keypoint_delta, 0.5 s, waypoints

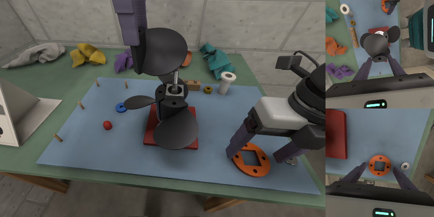R 223 312 132, 0 100 0, 99 0 -10, 104. L -46 79 258, 1 100 -1, -10 -1 -100, 61. Base. Head 0 48. Camera 355, 0 74 67, 100 0 0

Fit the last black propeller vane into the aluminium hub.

R500500500501499499501499500 L605479476499501513497499493 B500500500 E500500
